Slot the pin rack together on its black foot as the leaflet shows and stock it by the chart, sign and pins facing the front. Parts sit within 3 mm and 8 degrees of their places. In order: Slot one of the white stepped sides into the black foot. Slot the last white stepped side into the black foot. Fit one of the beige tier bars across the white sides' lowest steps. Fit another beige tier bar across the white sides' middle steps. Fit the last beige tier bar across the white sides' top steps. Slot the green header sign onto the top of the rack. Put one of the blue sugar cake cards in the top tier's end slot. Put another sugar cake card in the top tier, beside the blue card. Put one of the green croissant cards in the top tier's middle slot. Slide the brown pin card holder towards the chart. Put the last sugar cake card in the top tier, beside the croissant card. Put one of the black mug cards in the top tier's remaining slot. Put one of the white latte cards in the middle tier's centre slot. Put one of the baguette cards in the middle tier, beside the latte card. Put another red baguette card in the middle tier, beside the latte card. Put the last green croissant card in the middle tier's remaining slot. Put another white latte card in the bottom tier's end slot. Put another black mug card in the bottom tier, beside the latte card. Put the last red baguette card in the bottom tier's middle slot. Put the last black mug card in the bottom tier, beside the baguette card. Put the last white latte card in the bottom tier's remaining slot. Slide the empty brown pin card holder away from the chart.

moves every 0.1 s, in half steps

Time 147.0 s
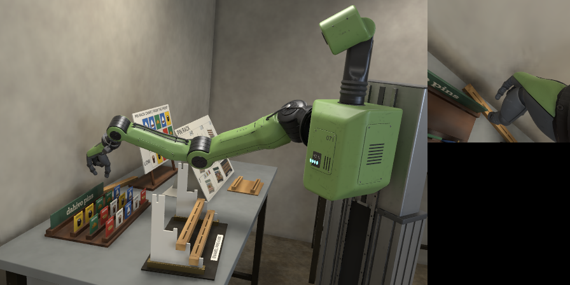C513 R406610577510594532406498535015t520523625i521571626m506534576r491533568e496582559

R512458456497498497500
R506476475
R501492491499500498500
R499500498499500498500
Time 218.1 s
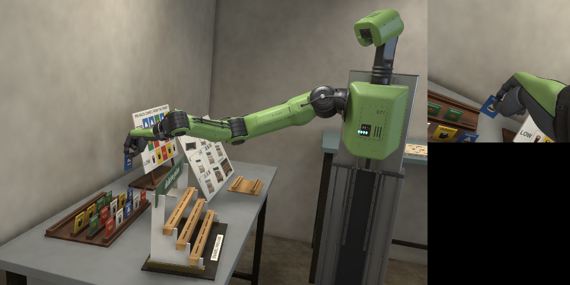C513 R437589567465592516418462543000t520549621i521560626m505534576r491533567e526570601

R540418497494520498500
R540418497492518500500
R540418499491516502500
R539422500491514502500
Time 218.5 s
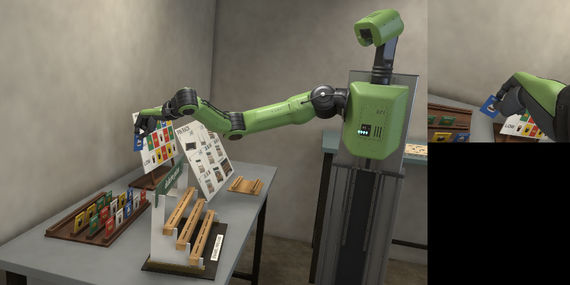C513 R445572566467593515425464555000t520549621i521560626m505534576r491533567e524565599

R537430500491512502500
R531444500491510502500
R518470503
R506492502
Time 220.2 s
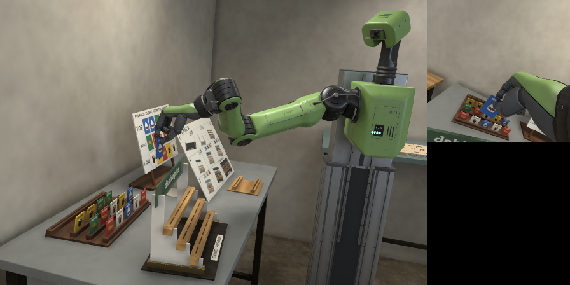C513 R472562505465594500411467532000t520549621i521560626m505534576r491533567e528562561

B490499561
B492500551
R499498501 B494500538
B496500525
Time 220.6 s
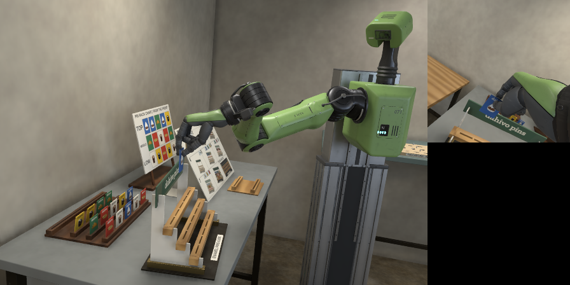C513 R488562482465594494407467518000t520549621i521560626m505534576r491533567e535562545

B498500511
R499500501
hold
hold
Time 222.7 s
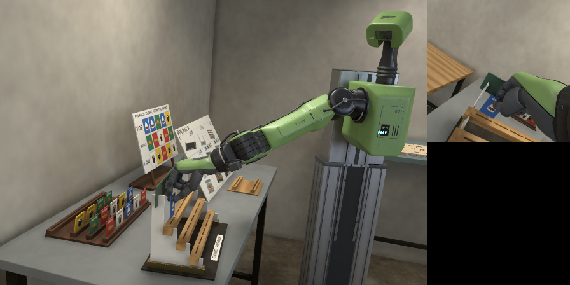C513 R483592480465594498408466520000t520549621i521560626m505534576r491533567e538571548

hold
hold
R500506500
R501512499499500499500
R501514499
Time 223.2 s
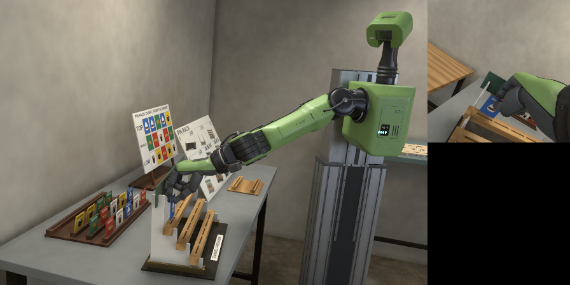C513 R483593480466594498408467520000t520549621i521560626m505534576r491533567e538571548

R501510499
R501506501
hold
R500500503
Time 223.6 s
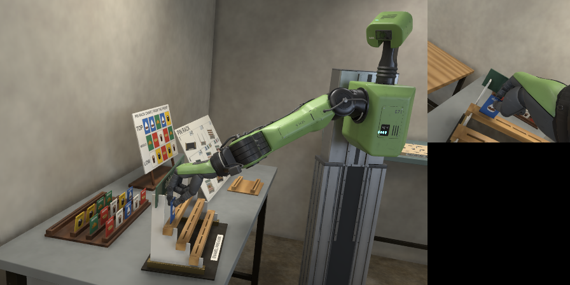C513 R483595480466594497408467520000t520549621i521560626m505534576r491533567e538572549

R500502503
R501504501
R501506501500500500500
R501506501
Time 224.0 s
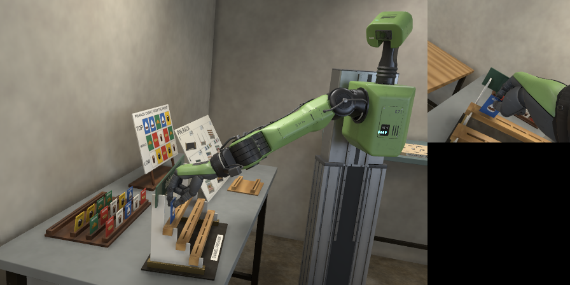C513 R483596480466594497408467520000t520549621i521560626m505534576r491533567e538572549

R501506499
R501506499
R501506499
R500504500499500501500
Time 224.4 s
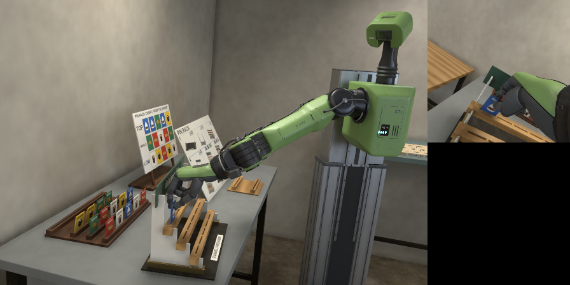C513 R483597480466594497408467520000t520549621i521560626m505534576r491533567e538573549

R500500500
hold
hold
hold
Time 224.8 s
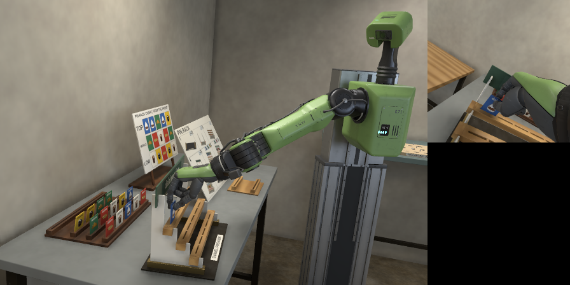C513 R483597480466594497408467520000t520549621i521560626m505534576r491533567e538573549

hold
hold
Rt501490503i500506500
Rt502483506i500508500
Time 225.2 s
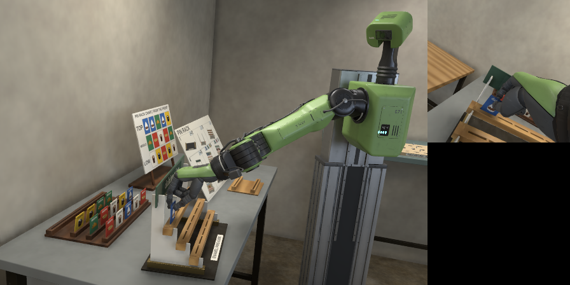C513 R483597480466594497408467520000t521544623i521563626m505534576r491533567e538573549

Rt503477506
Rt500494502i500504500
Rt498506498i500501500
Rt497510497i500499500
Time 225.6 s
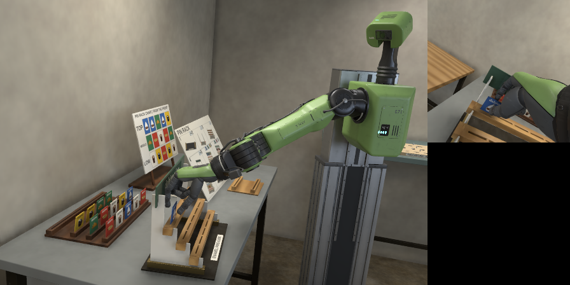C513 R483597480466594497408467520001t521536626i521568626m505534576r491533567e538573549

Rt498507498
hold
hold
R501488499
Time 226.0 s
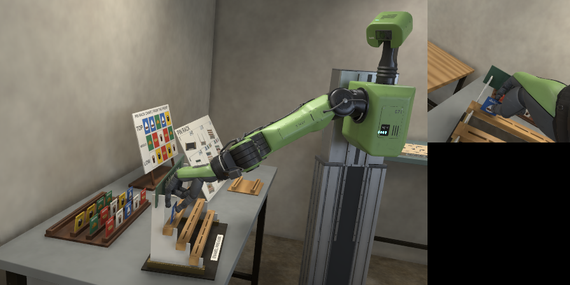C513 R483597480466594497408467520000t520540624i521567626m505534576r491533567e538573549

R501476499
R501468499
R504464499501500499500
R520454492500498497500
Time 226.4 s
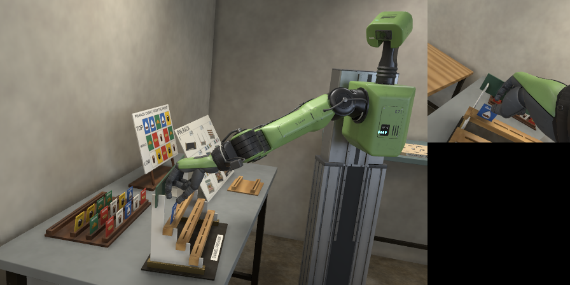C513 R484590480466594497408467520000t520540624i521567626m505534576r491533567e538571548

R539446485497496497500
R548442484494496497500
R550442488496496496500
R544448491496496496500
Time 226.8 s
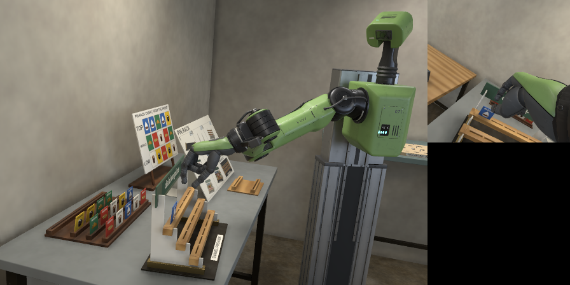C513 R494577476469595493406470518000t520540624i521567626m505534576r491533567e538569544

R534458495497496497500
R520476498
hold
R500500500500500500500
hold
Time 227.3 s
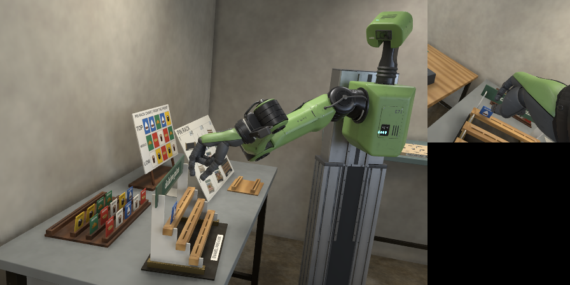C513 R498573476470595491406471517000t520540624i521567626m505534576r491533567e539568543

B500500499
B500500493
B501500480
B502500465
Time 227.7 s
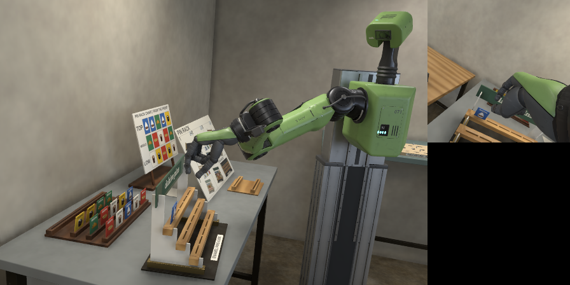C513 R494573482469595493406471520000t520540624i521567626m505534576r491533567e537568545

R497500503 B502500451
B502500441
R499498502 B503500433
B503500429
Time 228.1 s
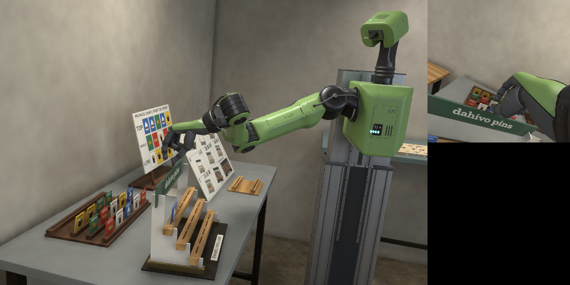C513 R475573512468595499412471537000t520540624i521567626m505534576r491533567e530568564

R500500500 B503500427
B503500428
B503500432
B502500439
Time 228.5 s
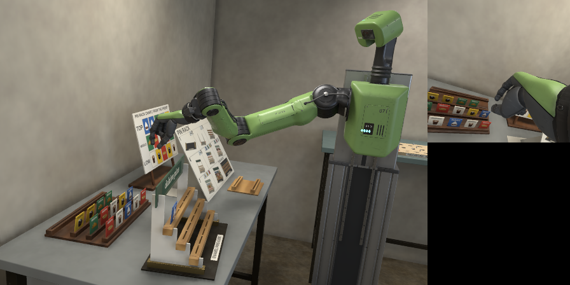C513 R461573550469595505422471555000t520540624i521567626m505534576r491533567e526568590

B502500449
R503498499 B502500461
B501500475
R503500497 B500500489
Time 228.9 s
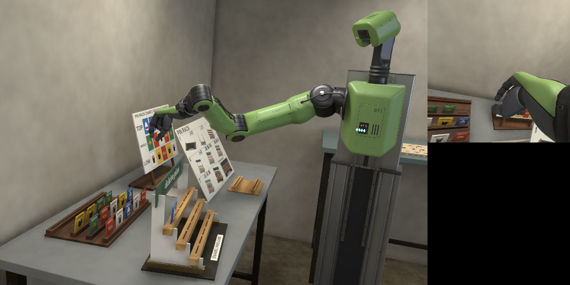C513 R457573569469595508428471563000t520540624i521567626m505534576r491533567e527568605

R503500497
hold
hold
hold
hold
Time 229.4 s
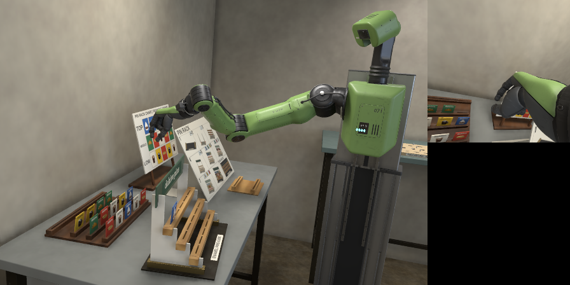C513 R458573569469595508428471563000t520540624i521567626m505534576r491533567e527568605

R488522497504494499500
R476544496507488498500
R466564495509484496500
R462574496509480496500
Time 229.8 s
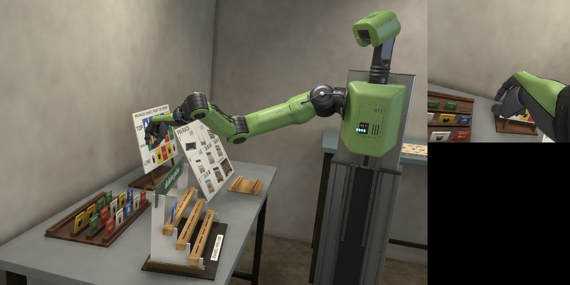C513 R453582568470595510423470556000t520540624i521567626m505534576r491533567e528571606

R460578495509478498500
R462576496509476498500
R464574496506476500500
R466574497506476502500
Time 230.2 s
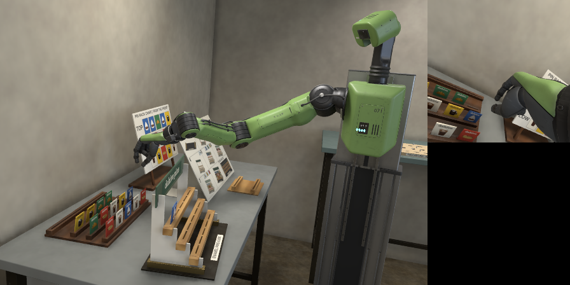C513 R445598568470595512414468540000t520540624i521567626m505534576r491533567e530575606

R468572497504476501500
R469566498504478501500
R476556498502480501500
R482544499501484502500
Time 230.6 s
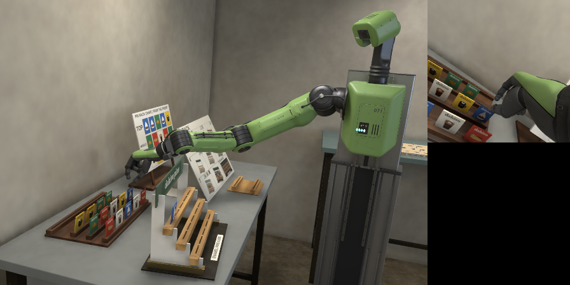C513 R438613567469594510409467525000t520540624i521567626m505534576r491533567e532579606

R490524499499490502500
R498508499
hold
hold
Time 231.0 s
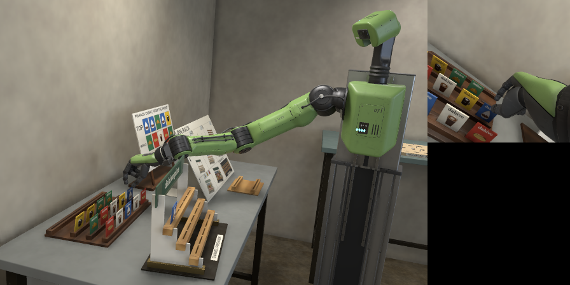C513 R437616567467594508408466521000t520540624i521567626m505534576r491533567e533580607

hold
hold
R500514500
R500530500499498498500
R500534500499498498500
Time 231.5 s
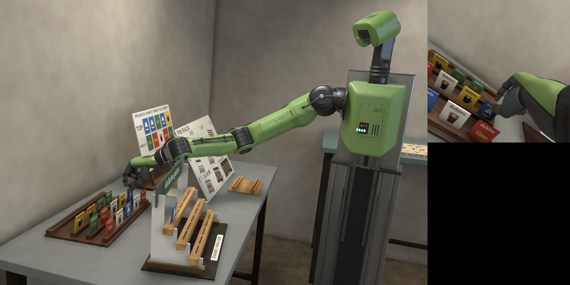C513 R437619567468594507408467520000t520540624i521567626m505534576r491533567e533581606

R500526500499498498500
R500514500
hold
hold
Rt501508497i500494500
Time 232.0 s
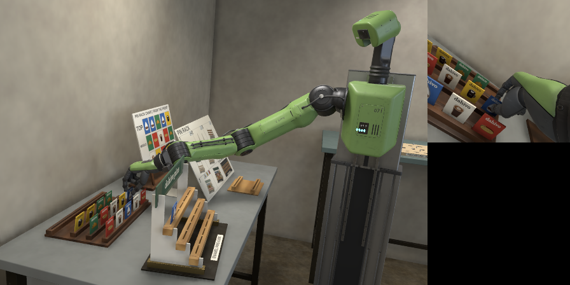C513 R437623567469595507407468520000t520540624i521567626m505534576r491533567e534582605

Ri500492500
hold
hold
Rt501504498i500497499
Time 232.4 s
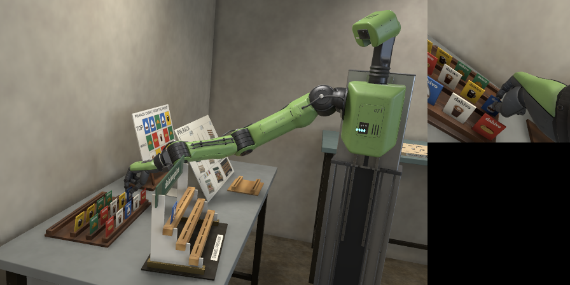C513 R437623567469595506407468520000t520547622i521561626m505534576r491533567e534582605

Rt501505497i499496498
Rt501506497i499495498
Rt501507497i499494497
Ri500493497
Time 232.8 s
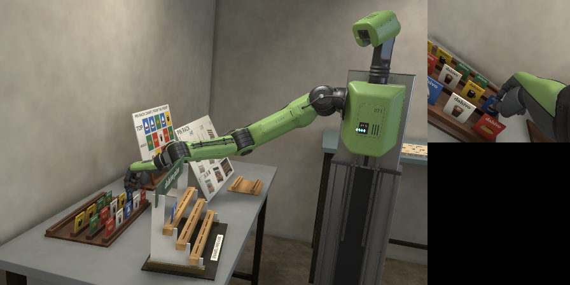C513 R437623567469595507407468520000t521548621i521560625m505534576r491533567e534582605

Rt501507497i500492498
hold
hold
R500490500499500502500
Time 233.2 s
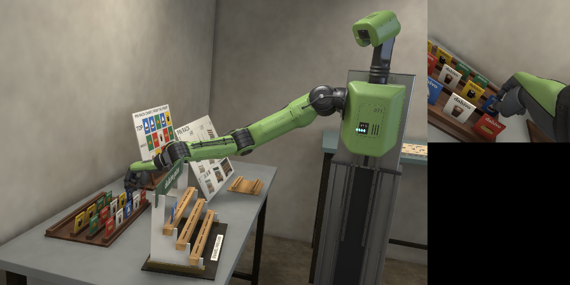C513 R437623567469595507407468520000t521548621i521560626m505534576r491533567e534582605

R500480500501502502500
R500474500
R503466497503502503500
R511442491506504502500
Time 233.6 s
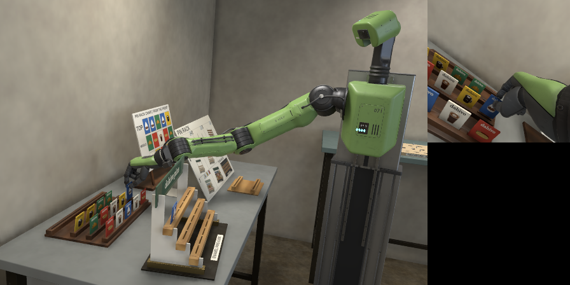C513 R437617567468594508408467520000t521548621i521560626m505534576r491533567e533580606

R521418485509506498500
R528406483509506498500
R531404484507506498500
R531406486505506497500
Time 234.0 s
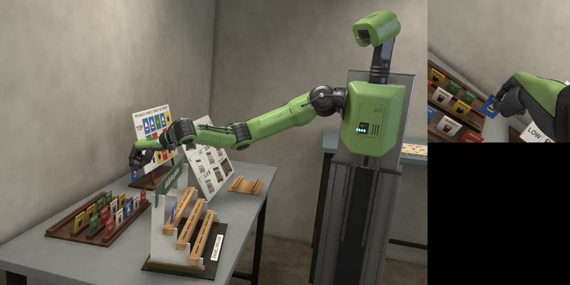C513 R442598564469594515409466522000t521548621i521560626m505534576r491533567e530576605

R530408488505504497500
R532408490
R536406491502502499500
R535406493
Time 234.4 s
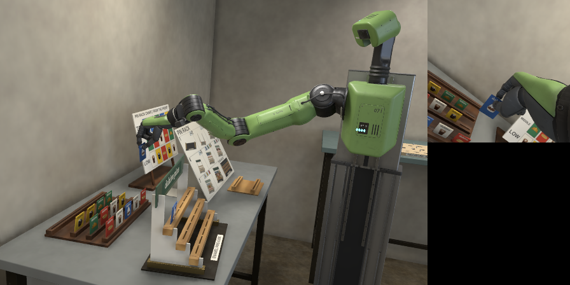C513 R449578562470594518409466524000t521548621i521560626m505534576r491533567e528570602

R535408493498500499500
R537408494496500501500
R536410495495498503500
R532422498497496503500
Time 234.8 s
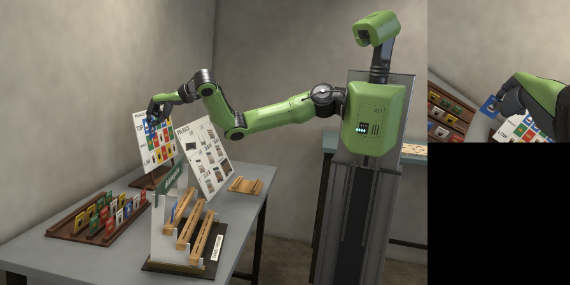C513 R457558560469594515409466524000t521548621i521560626m505534576r491533567e525565599

R527438499498496501500
R516466500498498501500
hold
hold
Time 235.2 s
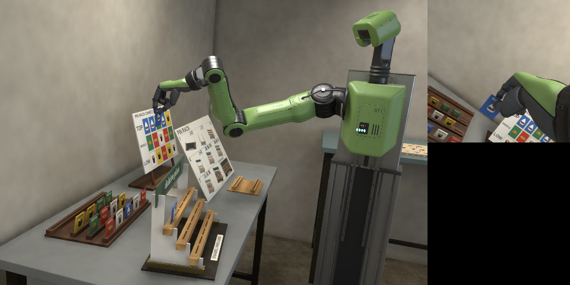C513 R461549560467594513409465523000t521548621i521560626m505534576r491533567e524562598

hold
R500500500
hold
B499500503
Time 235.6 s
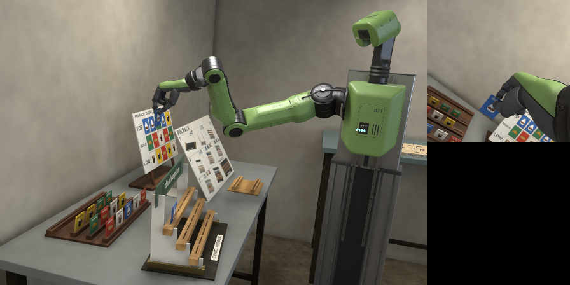C513 R461549560468594513409465523000t521548621i521560626m505534576r491533567e524562598

B498500513
B496500528
R503500497 B493500543
R504500495 B491500555
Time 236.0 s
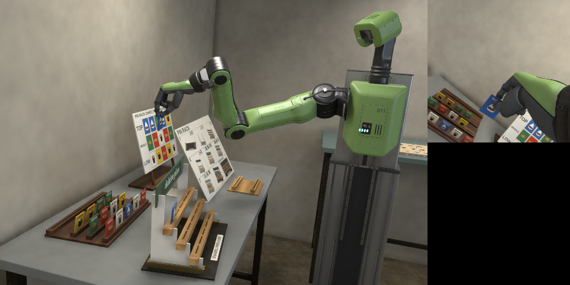C513 R465550544467594510407466514000t521548621i521560626m505534576r491533567e525562590

B490499565
B489499571
R501500498500500500500 B489499572
B489499571
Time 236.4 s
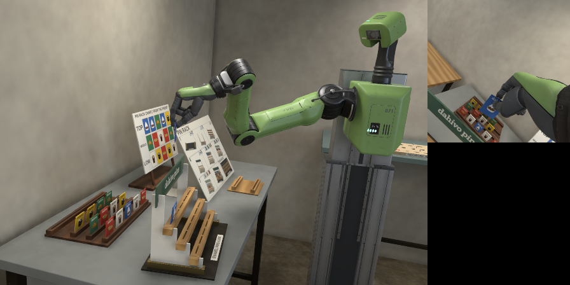C513 R482550510465594502406466494000t521548621i521560626m505534576r491533567e530562568

B489499568
B490499561
B492500551
R500498500 B494500538
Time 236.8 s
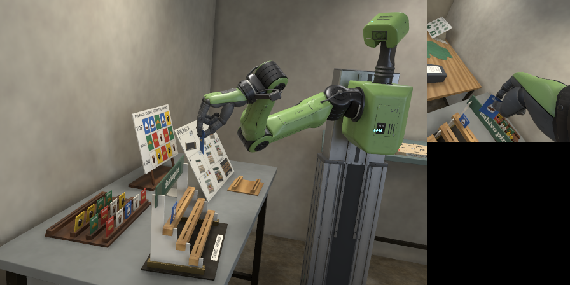C513 R500550486465594496409465478000t521548621i521560626m505534576r491533567e538562550

R499498501 B496500524
B498500510
R497500503
hold
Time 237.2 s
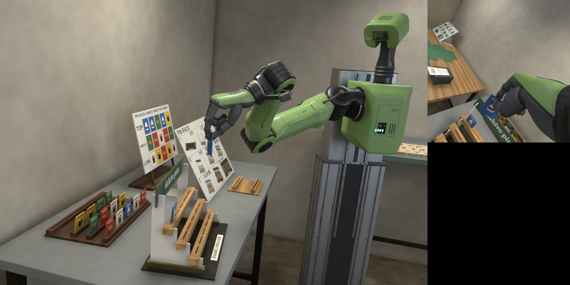C513 R504549482465594495410465475000t521548621i521560626m505534576r491533567e540562546

hold
hold
hold
R489524506500508500500
